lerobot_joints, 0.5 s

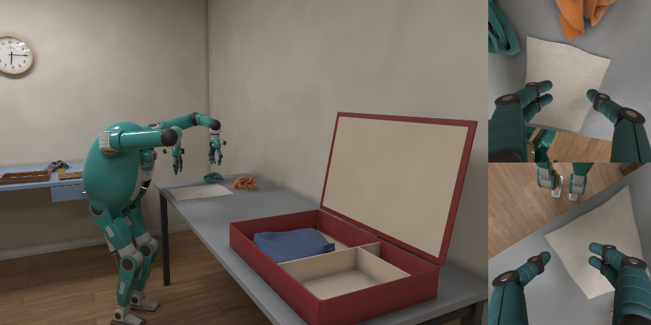R joints 112 26 -72 116 95 -89 12, 297 69 166, 1 2 -100, -20 98 1, 58, tips 0 -38 146, 12 37 147, -12 37 146. L joints 107 82 -82 109 -78 84 11, 471 274 188, 2 -1 -100, 77 -64 2, 52, tips 0 35 146, 12 -34 147, -12 -34 147. Torso joints 438. Base. Camera 1177 -1871 608, -23 95 -18, 97 24 0
{"right_j1.pos": 112.1, "right_j2.pos": 26.4, "right_j3.pos": -72.3, "right_j4.pos": 115.9, "right_j5.pos": 94.7, "right_j6.pos": -88.9, "right_j7.pos": 11.9, "right_grip.pos": 46, "right_thumb_x.pos": 0.0, "right_thumb_y.pos": -37.9, "right_thumb_z.pos": 145.6, "right_index_x.pos": 11.5, "right_index_y.pos": 37.1, "right_index_z.pos": 146.7, "right_middle_x.pos": -11.5, "right_middle_y.pos": 37.0, "right_middle_z.pos": 146.5, "left_j1.pos": 107.2, "left_j2.pos": 81.8, "left_j3.pos": -81.9, "left_j4.pos": 109.3, "left_j5.pos": -77.9, "left_j6.pos": 83.6, "left_j7.pos": 11.0, "left_grip.pos": 41, "left_thumb_x.pos": 0.0, "left_thumb_y.pos": 34.9, "left_thumb_z.pos": 145.5, "left_index_x.pos": 11.5, "left_index_y.pos": -33.8, "left_index_z.pos": 146.7, "left_middle_x.pos": -11.5, "left_middle_y.pos": -33.9, "left_middle_z.pos": 146.6, "t1.pos": 437.9, "forward.pos": 0.0, "left.pos": 0.0, "turn_left.pos": 0.0}

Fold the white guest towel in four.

{"right_j1.pos": 112.1, "right_j2.pos": 19.0, "right_j3.pos": -73.7, "right_j4.pos": 112.1, "right_j5.pos": 92.8, "right_j6.pos": -88.5, "right_j7.pos": -4.1, "right_grip.pos": 44, "right_thumb_x.pos": 0.0, "right_thumb_y.pos": -36.9, "right_thumb_z.pos": 145.6, "right_index_x.pos": 11.5, "right_index_y.pos": 36.1, "right_index_z.pos": 146.7, "right_middle_x.pos": -11.5, "right_middle_y.pos": 36.0, "right_middle_z.pos": 146.5, "left_j1.pos": 106.2, "left_j2.pos": 82.1, "left_j3.pos": -84.2, "left_j4.pos": 104.7, "left_j5.pos": -77.9, "left_j6.pos": 82.2, "left_j7.pos": -3.4, "left_grip.pos": 43, "left_thumb_x.pos": 0.0, "left_thumb_y.pos": 35.9, "left_thumb_z.pos": 145.5, "left_index_x.pos": 11.5, "left_index_y.pos": -35.4, "left_index_z.pos": 146.7, "left_middle_x.pos": -11.5, "left_middle_y.pos": -34.9, "left_middle_z.pos": 146.6, "t1.pos": 437.2, "forward.pos": 0.0, "left.pos": -0.1, "turn_left.pos": 0.0}
